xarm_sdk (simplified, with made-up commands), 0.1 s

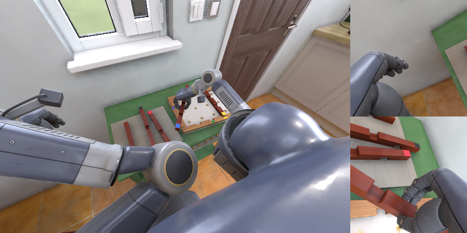R 447 -351 859, 3 -2 -100, 75 66 1, 18, tips 15 30 125, 23 63 126, 6 64 125, -10 42 56, -22 42 51. L 419 118 1061, 0 0 -100, -100 0 0, 96, tips 15 12 123, 21 -106 124, 4 -106 125, -13 -107 122, -28 -104 102. Base. Camera 94 -46 1370, 50 -36 -79, -58 -81 0
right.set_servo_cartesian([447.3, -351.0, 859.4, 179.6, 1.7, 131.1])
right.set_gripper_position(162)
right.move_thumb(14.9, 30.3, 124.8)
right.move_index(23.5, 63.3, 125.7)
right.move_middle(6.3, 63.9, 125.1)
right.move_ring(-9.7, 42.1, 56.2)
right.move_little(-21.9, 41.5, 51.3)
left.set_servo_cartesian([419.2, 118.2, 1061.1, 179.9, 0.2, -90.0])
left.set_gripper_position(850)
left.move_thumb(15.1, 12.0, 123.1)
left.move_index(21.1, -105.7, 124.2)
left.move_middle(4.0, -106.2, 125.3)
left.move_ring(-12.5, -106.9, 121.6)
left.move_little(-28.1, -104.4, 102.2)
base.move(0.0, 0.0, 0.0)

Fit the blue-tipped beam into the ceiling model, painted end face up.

right.set_servo_cartesian([457.2, -390.7, 860.4, 179.6, 1.7, 114.6])
right.set_gripper_position(34)
right.move_thumb(17.0, 49.3, 119.0)
right.move_index(22.7, 53.6, 122.9)
right.move_middle(5.9, 56.0, 121.6)
right.move_ring(-9.8, 42.3, 56.0)
right.move_little(-21.3, 40.7, 52.0)
left.set_servo_cartesian([419.2, 118.3, 1061.0, 179.8, 0.2, -90.0])
base.move(-0.1, 0.0, 0.0)
